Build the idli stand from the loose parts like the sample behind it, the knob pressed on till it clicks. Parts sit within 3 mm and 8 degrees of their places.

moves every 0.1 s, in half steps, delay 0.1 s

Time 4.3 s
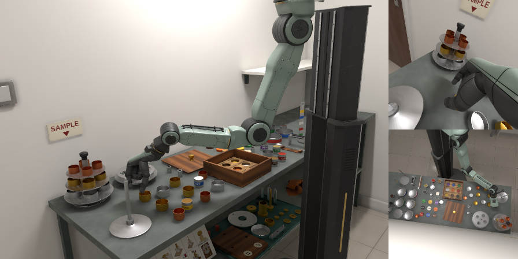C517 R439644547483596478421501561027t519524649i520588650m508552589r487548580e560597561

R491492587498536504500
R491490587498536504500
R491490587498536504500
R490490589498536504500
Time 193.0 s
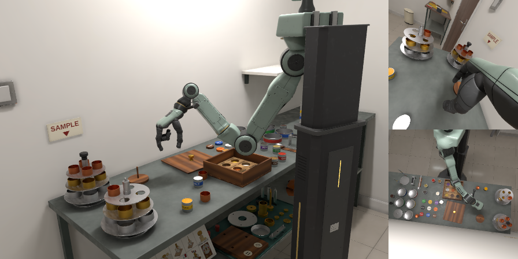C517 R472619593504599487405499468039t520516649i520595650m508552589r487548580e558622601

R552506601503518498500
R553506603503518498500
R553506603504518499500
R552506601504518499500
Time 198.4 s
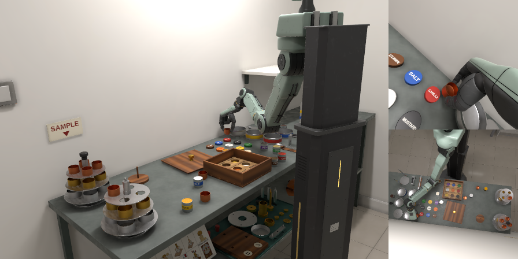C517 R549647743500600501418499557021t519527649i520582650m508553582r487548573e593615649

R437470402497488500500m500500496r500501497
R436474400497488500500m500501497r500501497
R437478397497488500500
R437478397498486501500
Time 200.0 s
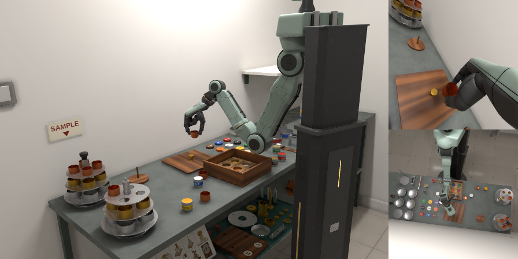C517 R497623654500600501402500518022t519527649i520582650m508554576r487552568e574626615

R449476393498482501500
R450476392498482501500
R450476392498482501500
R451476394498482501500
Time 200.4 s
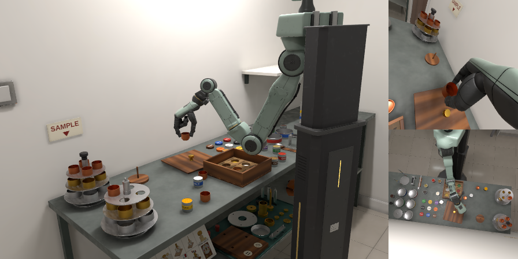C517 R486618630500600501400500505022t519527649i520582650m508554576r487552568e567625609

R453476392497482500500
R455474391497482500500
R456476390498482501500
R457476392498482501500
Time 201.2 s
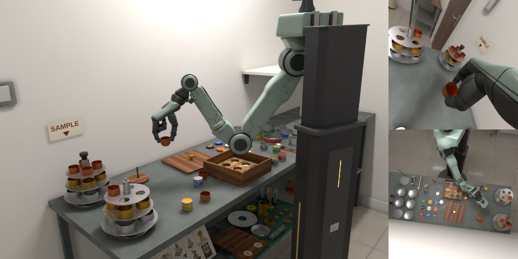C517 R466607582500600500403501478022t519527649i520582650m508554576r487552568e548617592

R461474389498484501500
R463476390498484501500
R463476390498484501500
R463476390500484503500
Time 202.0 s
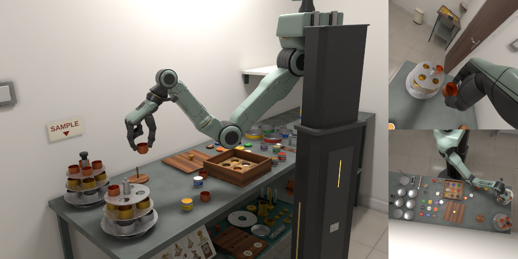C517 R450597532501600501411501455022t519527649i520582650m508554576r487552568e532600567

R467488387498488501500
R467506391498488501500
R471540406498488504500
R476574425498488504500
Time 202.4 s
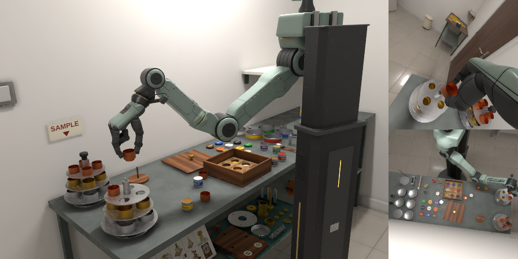C517 R443594506502600501416502446022t519527649i520582650m508554576r487552568e527588555

R486600455497490502500
R493606480497492502500
R496590498498494501500
R498564504498496501500
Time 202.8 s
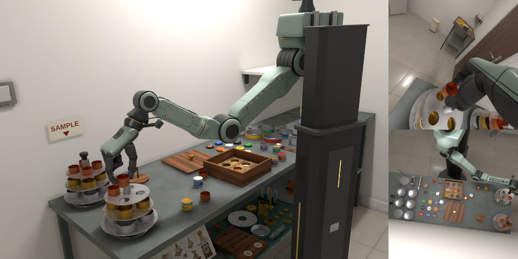C517 R439613494501600501421501439022t519527649i520582650m508554576r487552568e530590552

R499534506
hold
hold
hold
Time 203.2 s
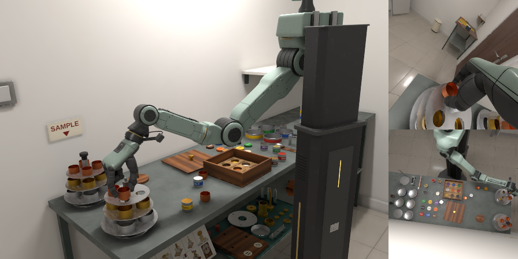C517 R439622495500600500422500438022t519527649i520582650m508554576r487552568e532594554

hold
R500504503
R498508504501498502500
R500510503
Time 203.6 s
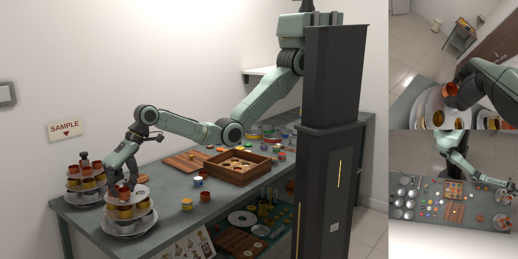C517 R439623495500600500422500438022t519527649i520582650m508554576r487552568e532594554

R500512500
R500512500
R500508500
hold
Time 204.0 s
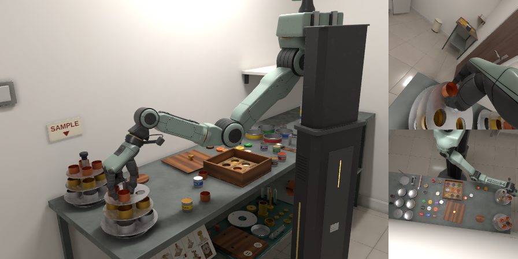C517 R439625495500600500422500437022t519527649i520582650m508554576r487552568e532595554

R500502500
hold
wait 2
Rt501505499i501494499
R501498502499500498500t500499500i500499500
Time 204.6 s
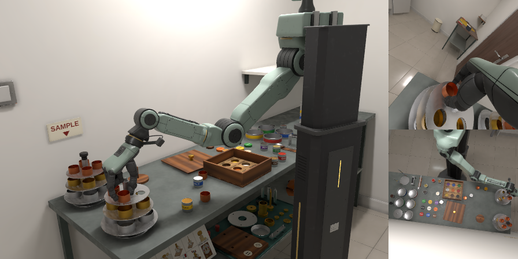C517 R438626495500600500422500437022t519527649i520582650m508554576r487552568e533595554

Ri500501500
hold
R500498500t500499500i500501500
R500492500i500501500
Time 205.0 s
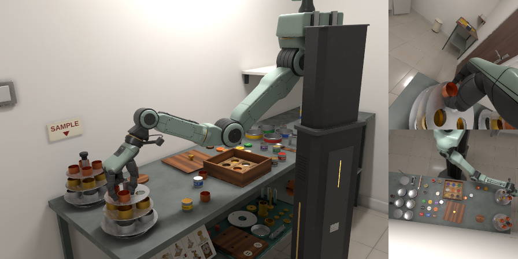C517 R439626495500600500422500437024t519526649i520584650m508554576r487552568e532595554

R500472500t500495500i500505500m500500501r500500501
R505454504t500493500i500509500m500499506r500498505
R525446519501496502500t500490500i500511500m500499507r500497508
R549452538502490503500t500494500m500500507r500497508
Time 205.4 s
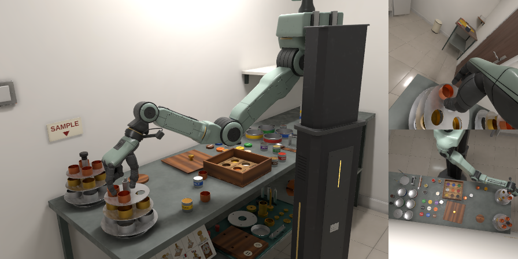C517 R440618496500600500422500437033t519520649i520591650m508554579r487551571e531593554

R568482553504486502500m499500507r500499506
R579516563505484504500m499499506r500500504
R580538565505484504500m500499505
R580544565507482502500t500501500
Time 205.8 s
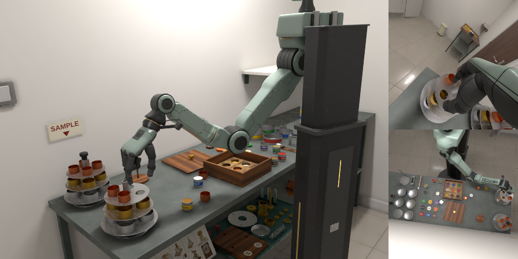C517 R454617508495600502429498429040t519515649i520596650m508553588r487549579e539604560

R580546562507480502500m500500501
R580548562507480502500
R580548562505480504500
R580548565505480504500
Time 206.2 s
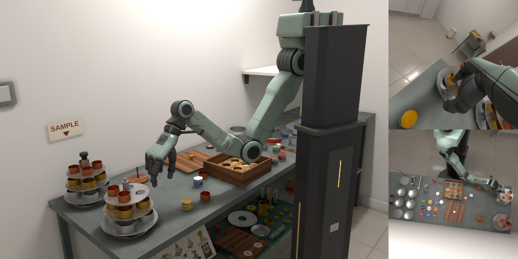C517 R471626522491599506440499420039t519516649i520596650m508552589r487549579e554618570

R580548565506480505500
R580548565506482505500
R580548562505482504500
R577550562504482502500
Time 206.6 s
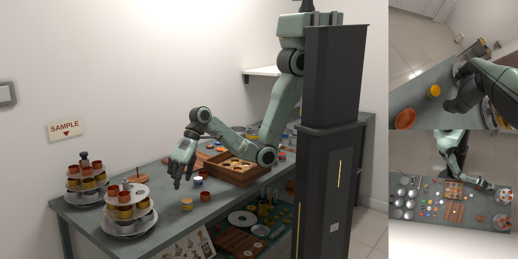C517 R489636536485599507452499412039t519516649i520596650m508552589r487549579e572628580

R573552560502486503500
R566554553502488503500
R548548536504490502500
R526538521503494500500
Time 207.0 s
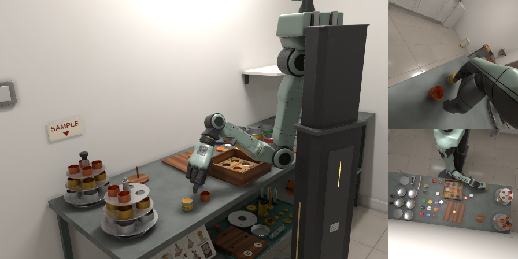C517 R504647548481598507462499407039t519516649i520596650m508552589r487549579e592633588

R510522507
hold
hold
hold
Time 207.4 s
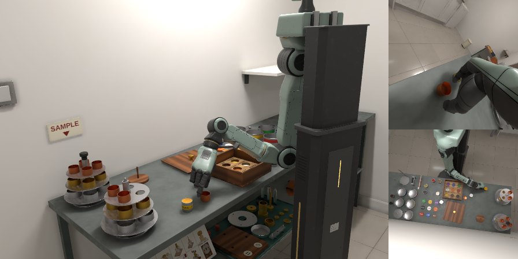C517 R506651550481598508464500407039t519516649i520596650m508552589r487549579e598634589

hold
R503512498t500503500i500497499
R509522496t500505500i500495499
R512524493i500495500
R511518494t500504500i500495500
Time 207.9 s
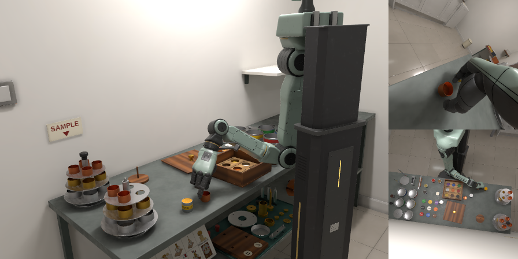C517 R507654549481598508464500407035t519519649i520593650m508552589r487549579e600634589

R506514498t500504500i500496500
R502510499i500495500
R500506500t500504500i500496500
Rt500504500i500496500
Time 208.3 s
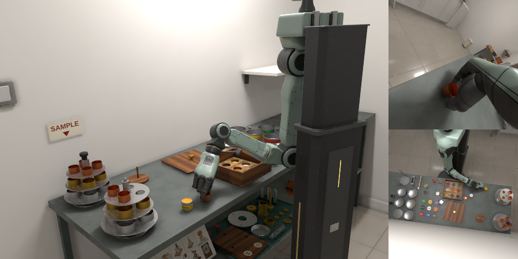C517 R508657548481598508464500407028t519523649i520588650m508552589r487549579e603634590

Rt500504500i500496500
R500500500t500504500i500496500
Rt500499500i499500500
Rt500503499i500497499m500500499
R500498500t501508498i501493498m500500497r500500497
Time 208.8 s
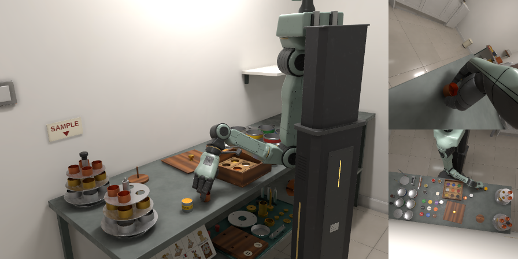C517 R508657548481598508464500407023t519527649i520585650m508552589r487549579e603634590

R500486500t501511498i501490498m500500496
R500468500m500500496r500500496
R499450498m500500496r500500497
R495438494m500500496r500500497
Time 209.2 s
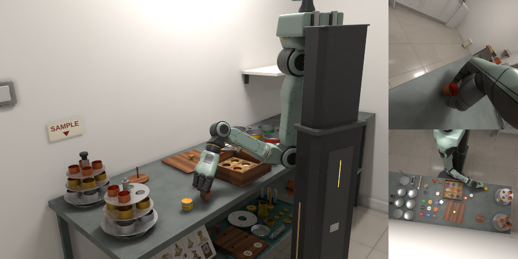C517 R508654548481598508464500407021t520528648i520583650m508553585r487549576e601634589

R485424477500498500500m500500496r500500497
R472418461500496500500m500500496r500501497
R460428445500488500500
R453444432500480500500m500500497r500501497
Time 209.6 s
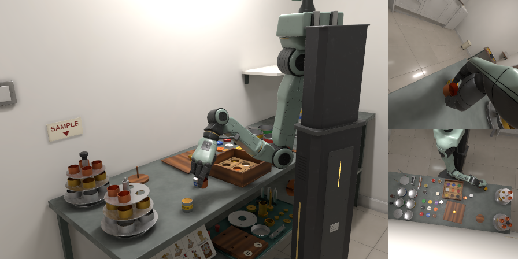C517 R505638544480598507465500406021t519528648i520583650m508553580r487549572e589633586

R447458424499474498500
R443468423499472498500m500501497r500501497
R436474426500470500500
R429476431498468501500
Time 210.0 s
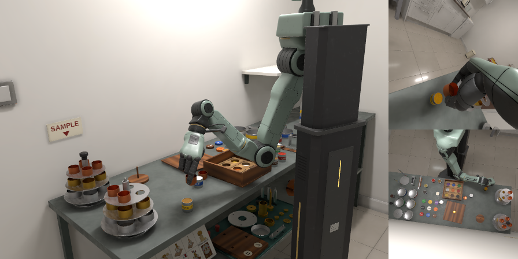C517 R493628527480598504482501402021t519528648i520583650m508553577r487550569e567626577

R423476438498466501500
R417476448498466501500
R415478462498470501500
R416480476498474501500
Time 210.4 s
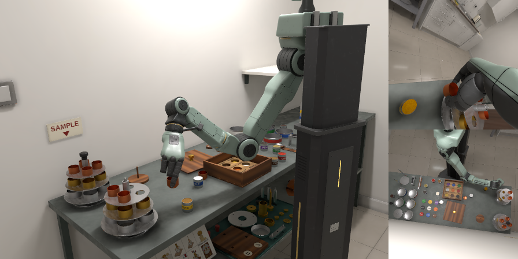C517 R477623513480598499508501400021t519528648i520583650m508554576r487551568e547614568

R421486482498478501500
R426492486497482502500
R433498488497484502500
R450510493498488501500
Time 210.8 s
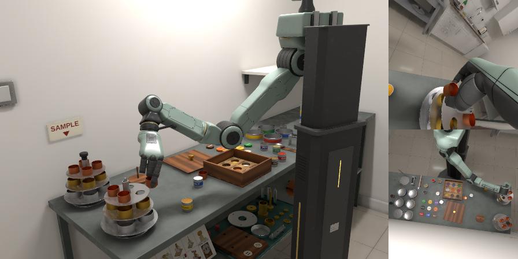C517 R460620508480598495525500403021t519528648i520583650m508554576r487551568e532598564

R466520496498492501500
R484516499
R496506501
hold
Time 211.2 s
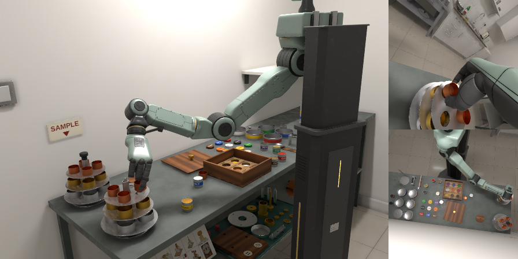C517 R452622506481598493532500405021t519528648i520583650m508554576r487551568e526591564

hold
R498500501501500502500
hold
hold
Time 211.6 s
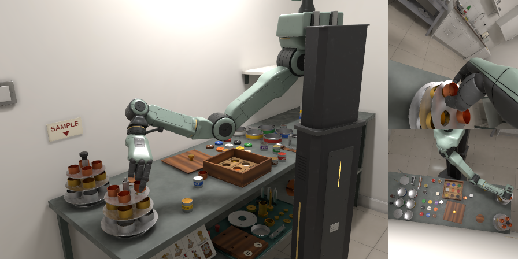C517 R451622506480598493532500405021t519528648i520583650m508554576r487551568e526591564

hold
R500504503
R498508504499500498500
R498512501
R500512500
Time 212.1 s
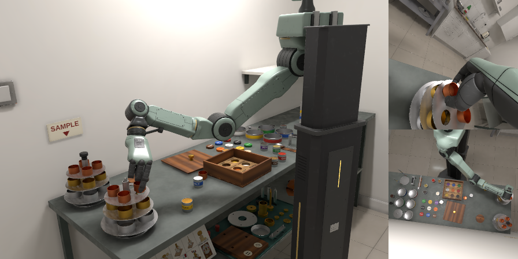C517 R451623507481598493532500405021t519528648i520583650m508554576r487551568e526591564

R500510500
R500508500
hold
hold
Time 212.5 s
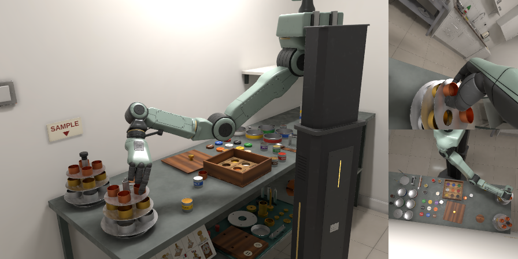C517 R451626507481598493532500405021t519528648i520583650m508554576r487551568e526591564

hold
hold
hold
R500500500502500499500t500504499i501495499
Rt499500500i500499500
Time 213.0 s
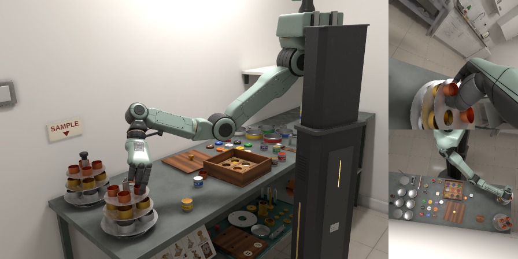C517 R451626507481598493532500405021t519528648i520583650m508554576r487551568e526591564

Rt500499500i500501500
hold
R501496502t501499500i500501500
R501490502i500501500
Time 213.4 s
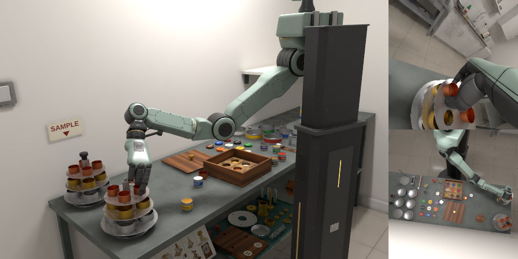C517 R451626507481598494532500405024t519526648i520585650m508554576r487551568e526591564

R501474502t500495500i500505500m500500501r500500501
R505460504t500492500i500509500m500499506r500498506
R524470515499508498500t500491500i500509500m500500507r500497508
R546492528499516498500m500500507r500498508
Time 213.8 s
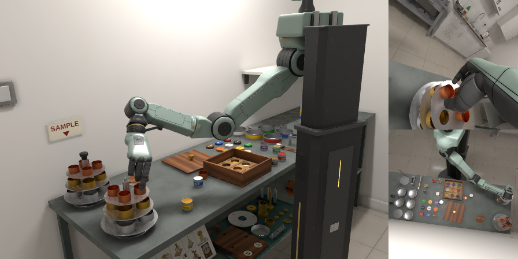C517 R452620507481598494531500405033t519520648i520592650m508553579r487550571e525590564

R550506530500524500500m500500507r500500506
R544510524500532500500i500501500m500499506
R537512519502536499500m500500505r500500502
R533512517502536499500
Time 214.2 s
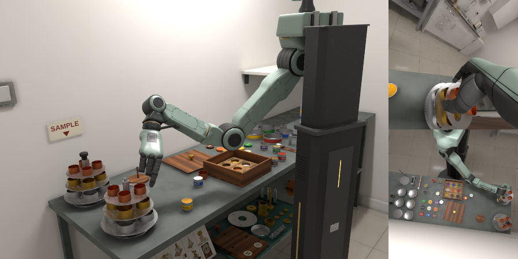C517 R462621513480598497511499401039t520516648i520595650m508552588r487549579e535603568

R531510517500536500500m500500501
R529510518500538500500
R529510518500538500500
R528510517500536500500
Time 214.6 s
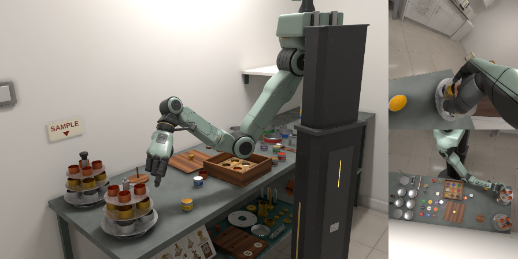C517 R469623518480598503482499402039t520516648i520596650m508553589r487548579e546613570

R528510517502536499500
R525510519502536499500
R524510522500536500500
R525510523500536500500
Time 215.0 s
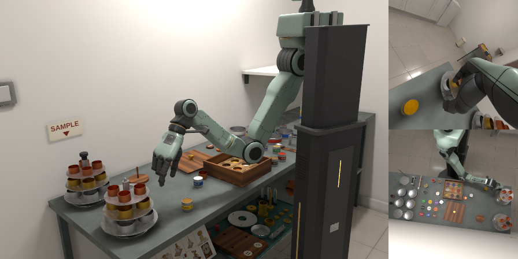C517 R474625522482598508455500411039t520516648i520596650m508552589r487548579e556620571

R528510527502536499500
R527510529503536500500
R530514540501536502500
R536516553500536500500
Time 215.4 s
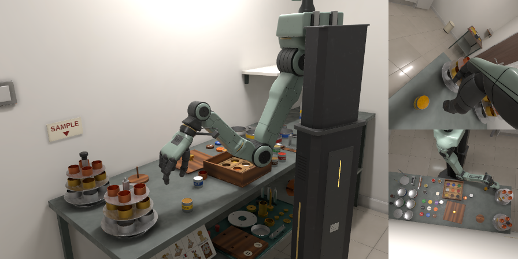C517 R480627529485598513432500427039t520516648i520596650m508552589r487548579e565625573

R540518565502536499500
R540520575502536499500
R536518576502536499500
R530516573503538500500
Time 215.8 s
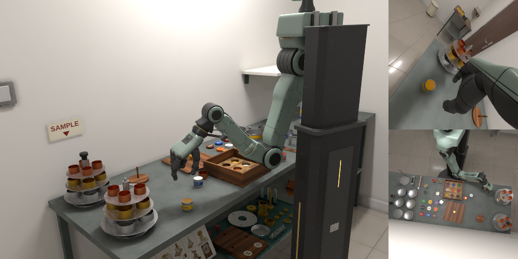C517 R489632544490598516414499448039t520516648i520596650m508552589r487548579e577630578

R524514567503538500500
R520514565502536499500
R518514567502536499500
R517512565502536499500
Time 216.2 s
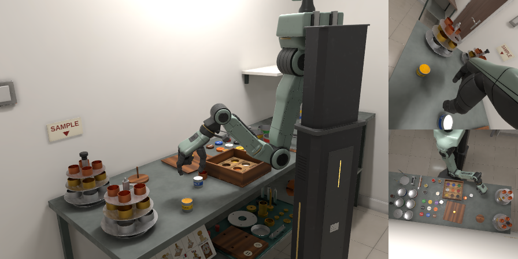C517 R495635559495598519403499475039t520516648i520596650m508552589r487548579e587632583

R519512564502536499500
R520512565503538500500
R519514568503538500500
R519514571502536499500
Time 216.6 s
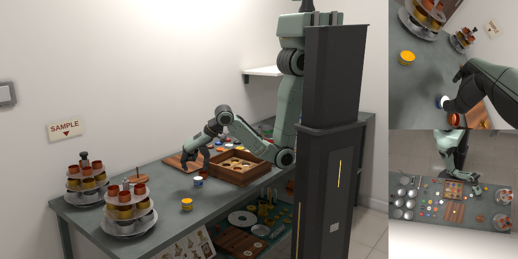C517 R499637574500598520400499503039t520516648i520596650m508552589r487548579e593634586

R520518575502536499500
R522522581502536499500
R524530585502530499500
R526540583503520500500
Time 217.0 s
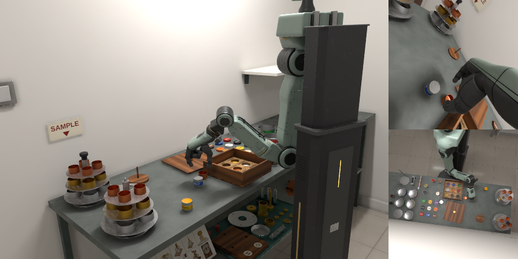C517 R504642591506598519405500530039t520516648i520596650m508552589r487548579e599634589

R520546563503510500500
R511544534
R504528515
R501512504
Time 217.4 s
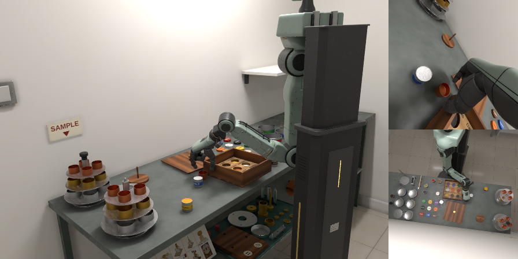C517 R508651603508598519407500537039t520516648i520596650m508552589r487548579e608634590

hold
hold
hold
R500510493t500503500i500498500
R497520487t500505500i500495500
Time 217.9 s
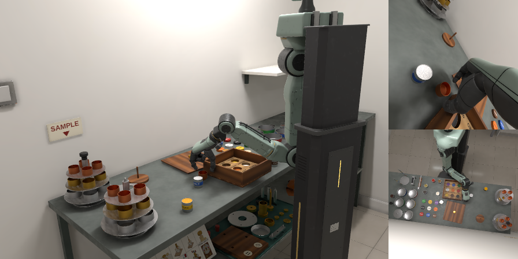C517 R508651603507598519407500536039t520516648i520596650m508552589r487548579e609634590

R496522485t500505500
R497518487t500504500i500495500
R500514493t500504500i500496500
R499510498i500496500
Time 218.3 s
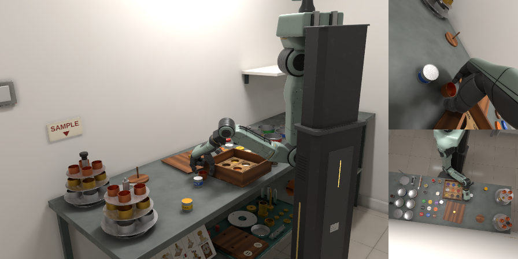C517 R507656600507598520407500537032t520521648i520591650m508552589r487548579e611634591

R500506500t500503500i500496500
Rt500503500i500496500
R500502500t500504500i500496500
Rt500504500i500496500
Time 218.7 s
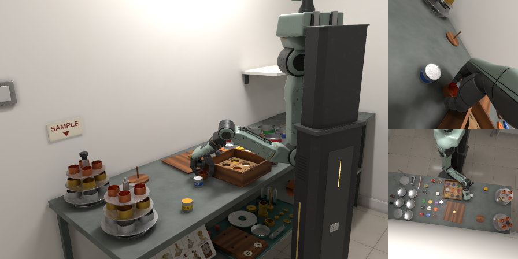C517 R507657600507598519407500536026t520524648i520586650m508552589r487548579e611634591

Rt500504500i500496500
Rt500501500i500499500
R500496500t500504499i500495499m500500499r500500499
R500484500t500508498i501491498m500500496r500500496
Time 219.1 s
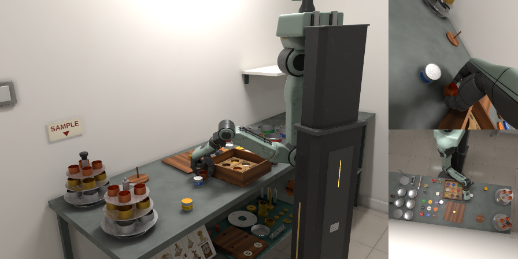C517 R507657600507598519407500536023t520527649i520584650m508552589r487548579e611634591

R500466500t500509498i501490498
R496446495500498500500t500510498i501490498m500500496r500500496
R491430489500496500500m500500496r500500497
R477422473500492500500m500500496r500500497
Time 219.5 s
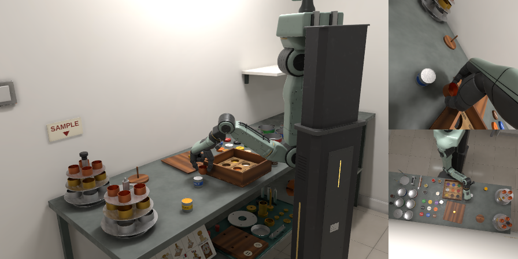C517 R507648599507598519406499535021t519528648i520583650m508552585r487548575e608634590

R459422453499490498500m500500496r500501497
R446436436500490497500
R439454426502490499500t501509499m500500496r500501497
R434468420500488500500
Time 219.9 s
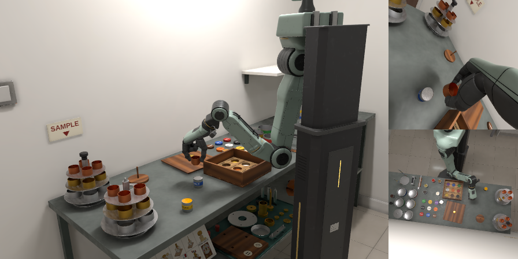C517 R497633588506598520404500529021t519528648i520583650m508552580r487549571e590633587

R432476418498488501500m500501497r500501497
R432480418497486500500
R431484417498486501500
R430484418498486501500m500501499r500501499
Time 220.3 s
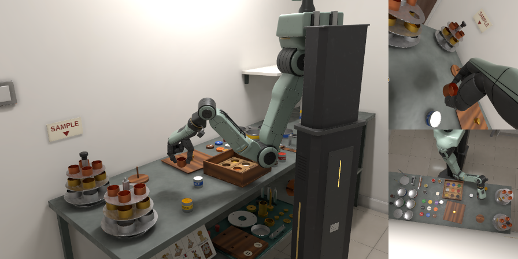C517 R482628570504598521402500519021t520528649i520583650m508553577r487550568e573628579

R431482417498486501500
R431482417498486501500
R432484418498486501500
R431484419498486501500
